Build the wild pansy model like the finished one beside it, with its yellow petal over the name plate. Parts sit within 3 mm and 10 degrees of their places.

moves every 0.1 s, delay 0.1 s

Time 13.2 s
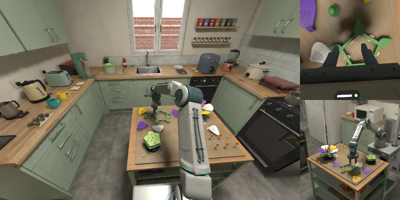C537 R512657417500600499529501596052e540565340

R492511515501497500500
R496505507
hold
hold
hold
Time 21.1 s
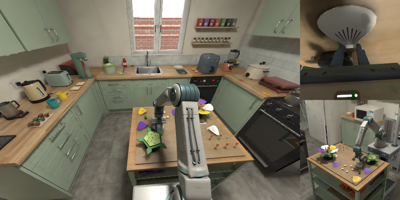C537 R518671371502590456600499503028e534558335

hold
R500500500
R500500500500501500497
R500500500500501500496
R500500500500500500497
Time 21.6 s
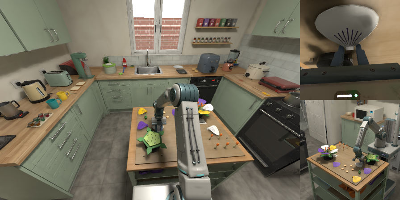C537 R518673370502590456600499502025e534558335

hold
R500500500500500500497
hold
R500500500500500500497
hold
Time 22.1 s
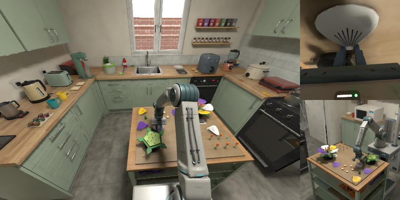C537 R518673370502590456600499502019e534558335

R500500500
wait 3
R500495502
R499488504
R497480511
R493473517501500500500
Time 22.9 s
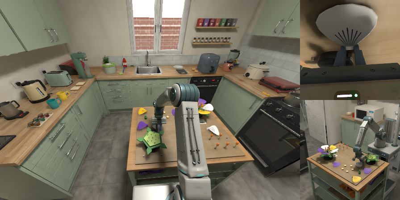C537 R518671371502590456600499502018e534558335

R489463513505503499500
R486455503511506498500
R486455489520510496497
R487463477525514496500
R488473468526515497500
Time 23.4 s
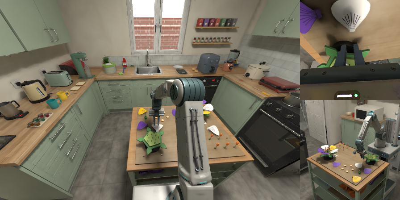C537 R512651375502596472600496493015e531545321

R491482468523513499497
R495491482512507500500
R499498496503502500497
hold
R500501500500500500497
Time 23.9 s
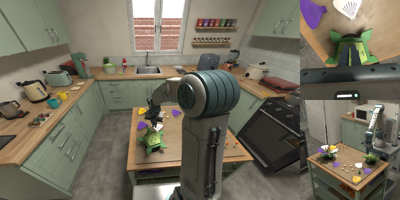C537 R508642364503600502597498475005e529531295

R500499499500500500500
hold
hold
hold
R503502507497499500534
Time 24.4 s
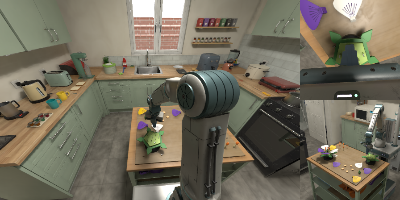C537 R508643363503600502597498475000e529531295

R506507517493497501500
R509520527484492502500
R511531532477488503500
R512536533475488504500
R511533529477489504500
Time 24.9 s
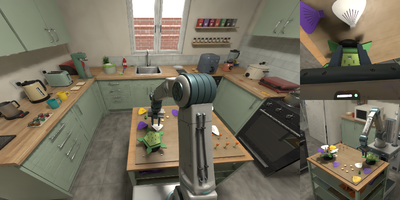C537 R512650374501598481599496486034e530541316

R508523522485493504500
R506514515492496502500
R503506507
hold
hold
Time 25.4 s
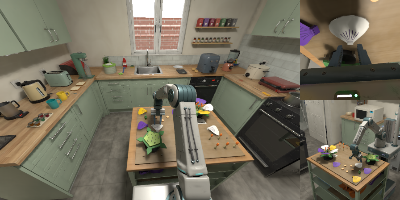C537 R516661384499590456600500498034e533560337

hold
R501505493500501500500
R501512485500501500497
R500519479499501500500
R500522478499501500497
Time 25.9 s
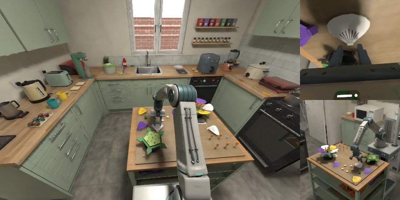C537 R516664381499590457600500497031e533560336

R500521484
R500515491
R500508496
hold
R500500499
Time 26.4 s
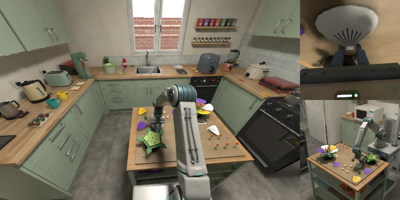C537 R516673374499590456600500496028e533560337

R500500500500500500497
hold
R500499500500500500497
hold
R500500500500500500497
